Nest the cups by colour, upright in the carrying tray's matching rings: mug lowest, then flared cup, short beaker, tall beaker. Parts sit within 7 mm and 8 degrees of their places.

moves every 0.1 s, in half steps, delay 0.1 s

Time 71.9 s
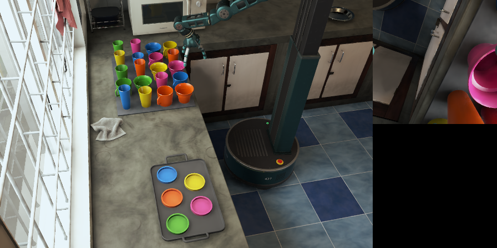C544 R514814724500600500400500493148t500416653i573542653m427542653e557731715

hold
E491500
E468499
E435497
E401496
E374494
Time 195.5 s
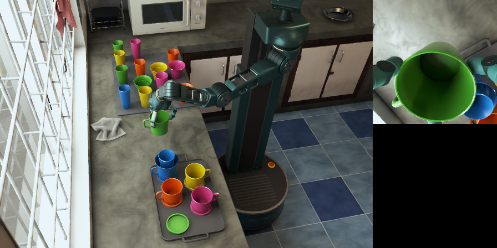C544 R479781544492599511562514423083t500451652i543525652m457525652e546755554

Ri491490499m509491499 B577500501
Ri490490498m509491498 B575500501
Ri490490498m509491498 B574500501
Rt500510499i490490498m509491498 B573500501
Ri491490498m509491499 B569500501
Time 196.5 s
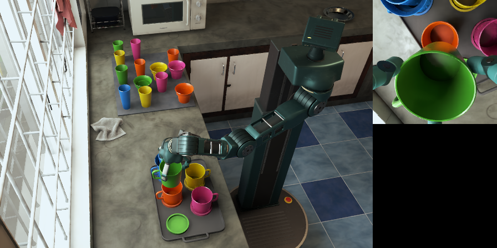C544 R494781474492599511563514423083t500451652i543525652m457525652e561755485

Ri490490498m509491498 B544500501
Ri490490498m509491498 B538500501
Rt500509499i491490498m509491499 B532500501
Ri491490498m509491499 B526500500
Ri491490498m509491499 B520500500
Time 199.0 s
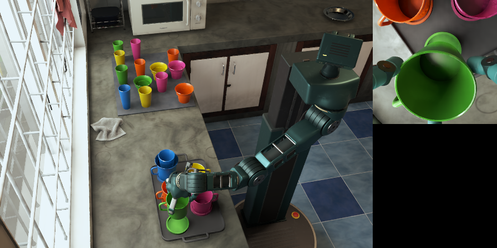C544 R500800454492599511563514423083t500451652i543525652m457525652e569767465

R502574499498500501500i491490498m509490498
R500550500i491490498m509490498
R501530502t500509499i491490498m509490498
Ri491490498m509490498
R500502500i491490499m509490499
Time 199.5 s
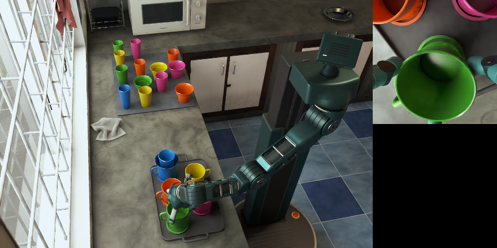C544 R501815454492599510563513423082t500451652i543525652m457525652e572775467

Ri491490499m509490499
Ri491490499m509490499
R500502500i491490498m509490498
R500510500t500510499i491490498m509490498
R500522500503500501500i491490498m509490498
R500528500t500509499i491490499m509490499
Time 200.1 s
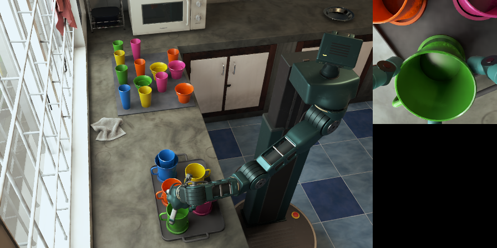C544 R500816454491599510563513423082t500451652i543525652m457525652e572775467

R500530500i491490499m509490499
R500522500i491490499m509490499
R500514500i491490498m509490498
R500506500t500510499i491490498m509490498
Ri491490498m509490498
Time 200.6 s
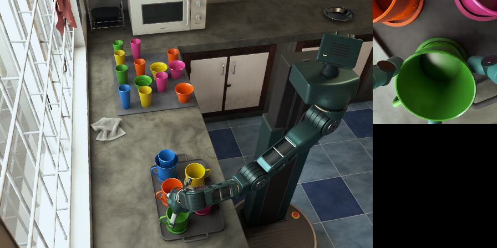C544 R500822454491599512563515423082t500451652i543525652m457525653e573776467

Rt500509499i491490499m508490499
Ri491490499m508490499
Rt500506499i494493499m506493499
R500500500t500502500i498498500m502498500
R500498500t500499500i501500500m499500500
Rt500499500i501501500m499501500
R500494500t500498500i502501500m498501500
R500484500t500498500i502501500m498501500
R500472500t500493500i505503500m495503500
R501454502i505503500m495503500
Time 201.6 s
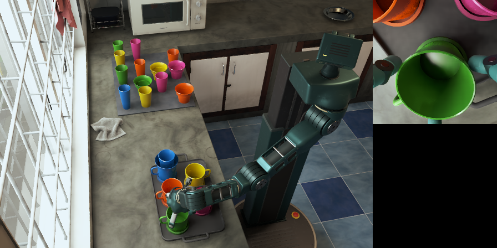C544 R500820454491599511563515423089t500448652i546526652m454526653e572775467

R499442507t500497500i502501500m498501500
R491452525497498499500t500496500i504502500m496502500
R481476551494494496500
R474492586490488491500
R469498611489482489500
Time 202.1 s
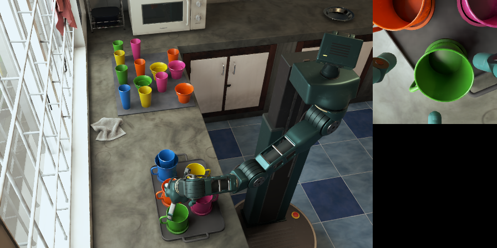C544 R498810459492599509564513424101t500441653i551529652m449529653e570774470

R476500617490482491500
R487500602491486493500
R497500572493490494500
R500500543496492495500
R501500519
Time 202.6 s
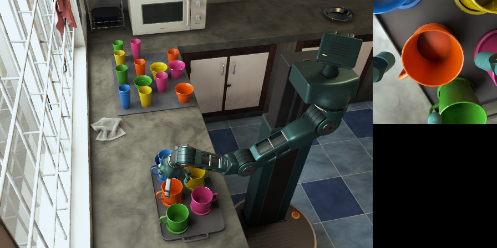C544 R494810485499600500575500433104t500440652i552530652m448530653e566779489

hold
hold
R500502500
R500516500
R498532501503500501500
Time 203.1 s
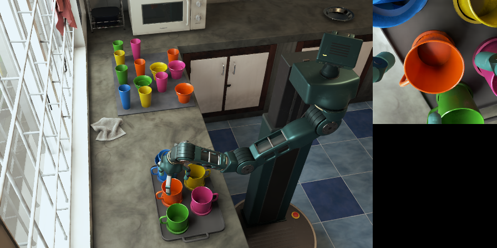C544 R494811486500600499575500434104t500440652i552530652m448530653e566780489

R500544500
R499546498t500505500i498499500m502499500
R500538500t500510500i493496500m507496500
R500524500t500513500i490494500m510494500
Rt500509500i490494500m510494500
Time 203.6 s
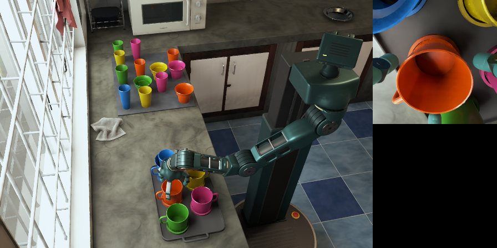C544 R493821487500600501575501434090t500449653i547527652m453527653e568784490

Rt500504500i491495500m509495500
Rt500501500i498499500m502499500
Rt500505499i494496499m506496499
Rt500509498i489494498m511494498
Rt500510498i488493498m513492498
R500500500500502500500t500509499m512493498
R500496500500506500500
R500494500500510500500
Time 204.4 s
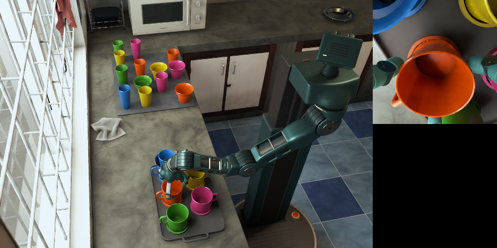C544 R494821487499600501575501434083t500451652i543525652m457525652e568783489

R500496500500518500500
R500500500500524500500
R500502500500520500500
R500506500500510500500
hold
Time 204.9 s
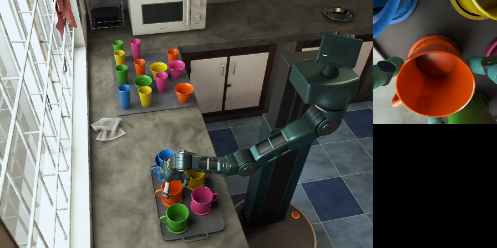C544 R493821487500600501564501423083t500451652i543525652m457525652e567781488

hold
R500500500t500507499i491494499m509494499
Rt500502500i497498500m503498500
R500498500t500499500i501500500m499500500
R500496500t500499500i501501500m499501500
R500486500t500498500i502501500m498501500
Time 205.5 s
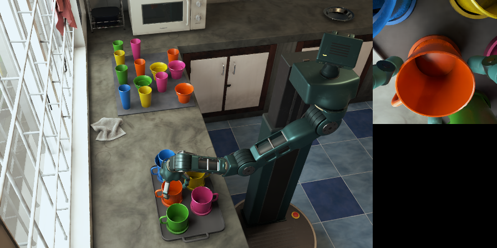C544 R494821486500600501564501423086t500450652i545526652m455526652e567781488

R500474500t500498500i502501500m498501500
R500450500t500494500i505503500m495503500
R501430502t500497500i502501500m498501500
R499412507500496500500t500492500i506504500m494503500
R497410519499488498500t500489500i509505500m491505500
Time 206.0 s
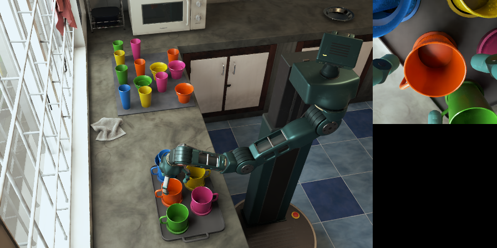C544 R493807487499600501564501423095t500444652i549528652m451528653e564776488

R496430543499470498500t500489500i509505500m491505500
R495460569499452498500
R499486584500442500500
R504496580500440500500
R509502559500452500500
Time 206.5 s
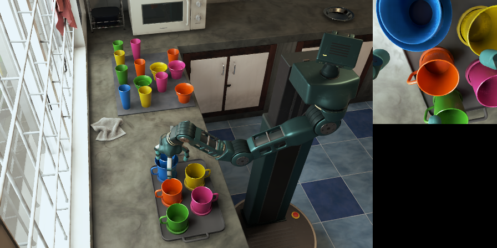C544 R493797501500600500587500450115t500434652i557533653m443533653e562776496

R508500536500468500500
R506500515
R501500504500496500500
hold
hold
hold
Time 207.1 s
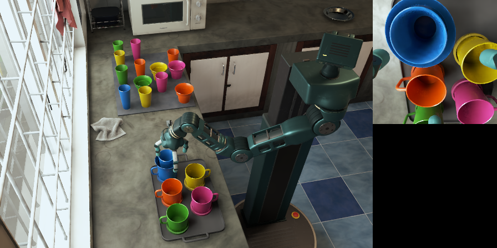C544 R494797508500600500595500468116t500434652i557533652m443533653e563779504

B495500500
B487500500
R501500502 B477500499
B468500499
B459500498
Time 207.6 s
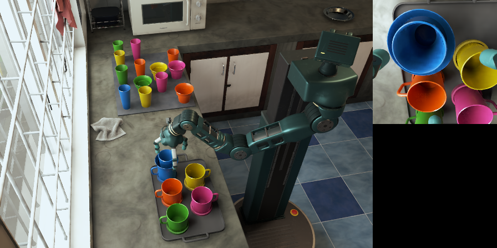C544 R492797515500600500595500468116t500434652i557533652m443533653e562779512

B451500498
B444500498
B438500498
B433500498
B430500498
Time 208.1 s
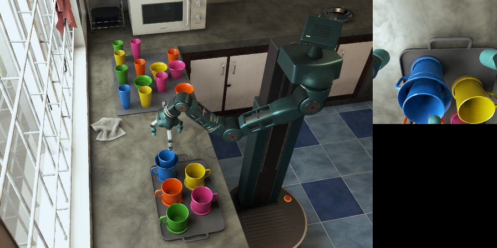C544 R486797545500600500594500467116t500434652i557533652m443533653e555779541

B428500498
B426500498
B427500498
B429500498
B432500498
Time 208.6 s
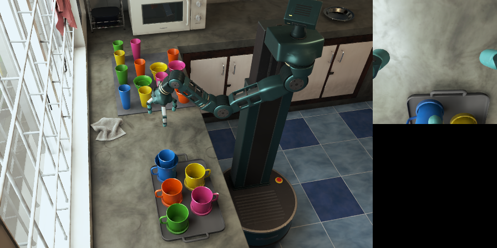C544 R478797583500600500594500467116t500434652i557533652m443533653e548779578

B435500498
B441500498
B448500498
B455500498
B463500499
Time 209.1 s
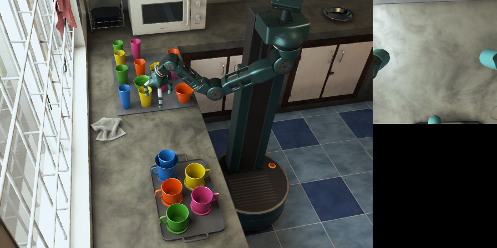C544 R472797613500600500594500466116t500434652i557533652m443533653e542779607

B472500499
B482500500
B491500500
B498500496
B501500485
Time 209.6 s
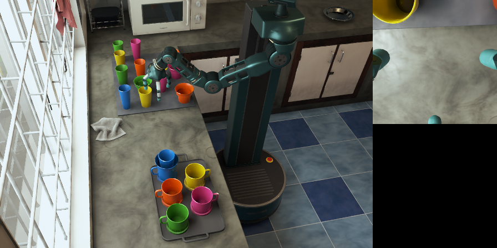C544 R470797622500600500594500466116t500434652i557533652m443533653e540779616

B501500471
R500500504 B500500458
B499500447
B500500437
R501500502 B500500429
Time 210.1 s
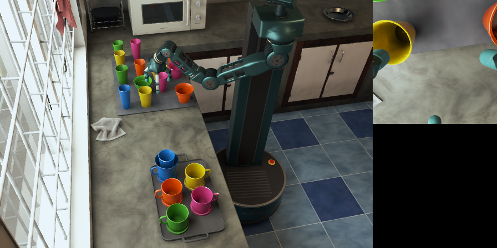C544 R470797640500600500589500454116t500434652i557533652m443533653e538779624

B500500423
B500500420
R500500503 B500500419
B500500421
B500500424
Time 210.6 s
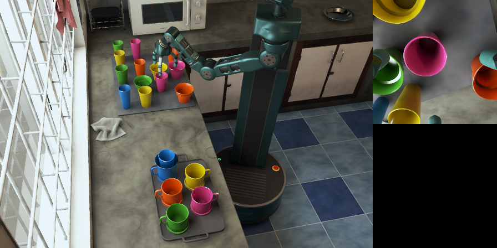C544 R477797683500600500570500429116t500434652i557533652m443533653e538779648

B500500429
B500500437
B500500448
R499500497 B500500460
B500500472
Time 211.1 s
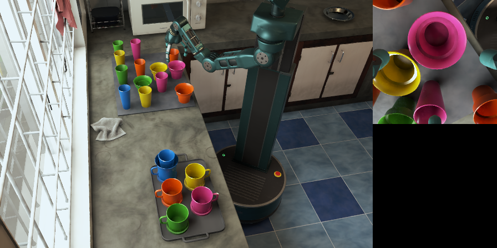C544 R490797710500600500554500416116t500434652i557533652m443533653e542779663

B500500485
R499498497
hold
hold
hold
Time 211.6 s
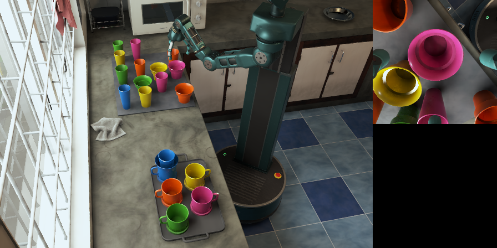C544 R492797712500600500552500414116t500434652i557533652m443533653e542779664

R500502500
R502518496500504500500
R503542495500508500500
R503568495
R501586498
R500584500
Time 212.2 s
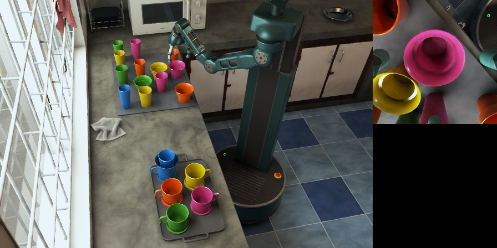C544 R492807711500600500549500413116t500434652i557533652m443533653e545786661

R500568500t500505500i498499500m502499500
R500544500t500511500i493496500m507496500
R500528500t500513500i490494500m510494500
R500512500i490494500m510494500
Ri490494500m510494500
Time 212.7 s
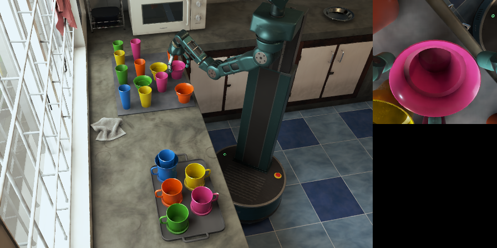C544 R492820711500600500549500413101t500443652i552530652m448530653e548790659

Rt500493500i498499500m502499500
Rt500498500i494496500m506497500
Rt500504500i490494499m510494499
Ri489493499m511494499
R500498500t500511499i486492498m514492498
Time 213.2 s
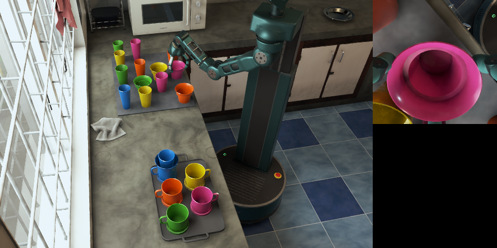C544 R492821711500600500549500413094t500441652i546527652m454527652e548790659

R500488500t500511500
R500476500
R500454500t500510500
R499434497
R492406489500498500500
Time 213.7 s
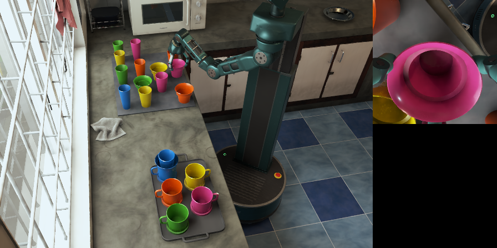C544 R492815711500600500549500413091t500443652i545526652m455526652e546787661

R484390475500494500500
R469384452500488500500
R459390428500482500500
R449412405500478500500
R445436387500474500500
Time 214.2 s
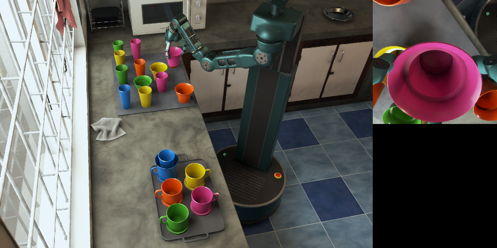C544 R486790702500600500555501417091t500443652i545526652m455526652e537776660

R444466375498472499500
R447486370500470500500
R453498366500470500500
R459500365500470500500
R467500362500470500500
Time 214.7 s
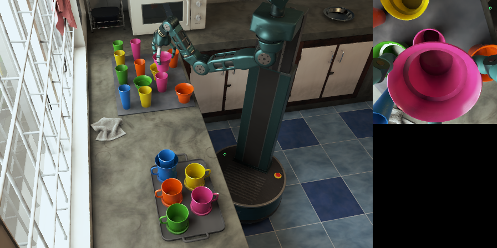C544 R472781667499600501576501435091t500443652i545526652m455526652e526773640

R472500361500470500500
R477500361499470502500
R482500359497470501500
R488500360498470499500
R493498360500468500500
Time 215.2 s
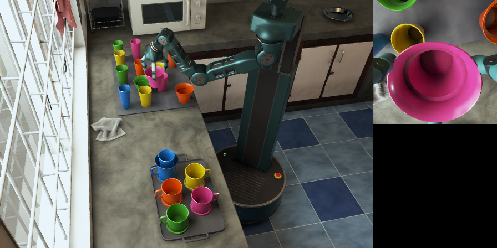C544 R466781635499600501589501455091t500443652i545526652m455526652e524774624

R498500359500468500500i488492499m512492499
R503500359499470502500i488492499m512492499
R509500360499470502500i488492499m512492499
R513498360499470502500i488492499m512491499
R520498361498470499500i488492499m512491499
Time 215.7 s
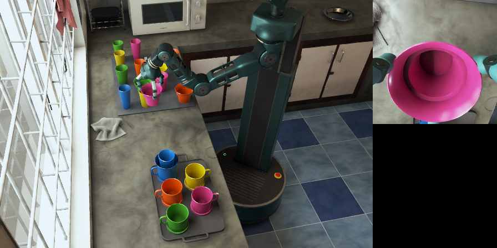C544 R466781595498600501599502484090t500443652i545526652m455526652e526774599

R524498361498470499500i488491499m512491499
R529500361499472502500i488491499m512491499
R533500361499472502500i488491499m512491499
R538500364500472500500i488491499m512491499
R544498367500470500500i488491499m512491499
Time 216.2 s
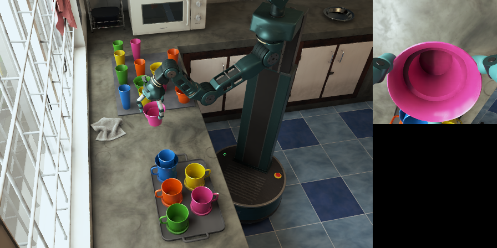C544 R473781559498600500599502510090t500443652i545526652m455526652e533771580

R549498370499470502500i488491498m512491498
R555498371497472501500i488491498m512491498
R560500374498472499500i488491498m512491498
R565500374498472499500i488491499m511491499
R570500377499474502500i489491499m511491499
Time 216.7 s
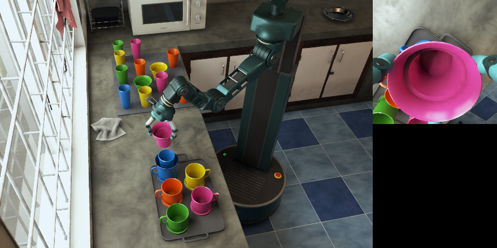C544 R486781525498600500593502535090t500443652i545526652m455526652e542766564

R576500379499474502500i489491499m511491499
R580500384497474501500i488491498m511491498
R584506388498474499500i488491498m511491498
R586522394500474500500i488491498m511491498
R587542401499476502500i489491499m511491499
